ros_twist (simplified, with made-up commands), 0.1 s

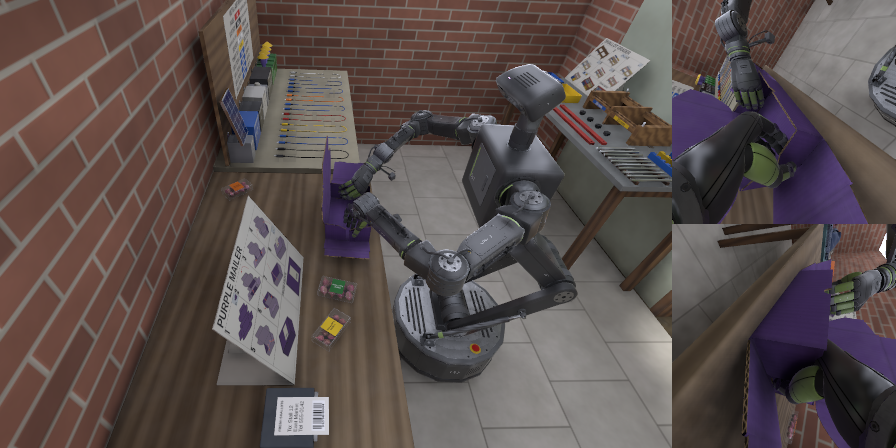R 531 -143 23, 75 -5 -66, 5 100 -2, 0, tips 17 40 124, 24 52 125, 4 52 124, -13 51 122, -28 51 109. L 492 88 54, 22 0 -98, 12 99 3, 18, tips 15 -28 124, 21 -61 125, 4 -61 125, -13 -62 122, -28 -64 110. Base. Camera 561 972 905, 0 -73 -68, -100 -4 4

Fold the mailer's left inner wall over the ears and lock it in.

right_twist: {linear: {x: 0.000, y: 0.000, z: 0.000}, angular: {x: 0.00, y: 0.00, z: 0.00}}
right_gripper: {position: 0.000}
right_thumb: {thumb_x: 0.000, thumb_y: 0.000, thumb_z: 0.000}
right_index: {index_x: 0.000, index_y: 0.000, index_z: 0.000}
right_middle: {middle_x: 0.000, middle_y: 0.000, middle_z: 0.000}
right_ring: {ring_x: 0.000, ring_y: 0.000, ring_z: 0.000}
right_little: {little_x: 0.000, little_y: 0.000, little_z: 0.000}
left_twist: {linear: {x: 0.002, y: 0.040, z: 0.165}, angular: {x: -0.12, y: -0.05, z: 0.08}}
left_gripper: {position: 0.014}
left_thumb: {thumb_x: 0.000, thumb_y: 0.000, thumb_z: 0.000}
left_index: {index_x: 0.000, index_y: 0.000, index_z: 0.000}
left_middle: {middle_x: 0.000, middle_y: 0.000, middle_z: 0.000}
left_ring: {ring_x: 0.000, ring_y: 0.000, ring_z: 0.000}
left_little: {little_x: 0.000, little_y: 0.000, little_z: 0.000}
cmd_vel: {linear: {x: 0.000, y: 0.000}, angular: {z: 0.00}}
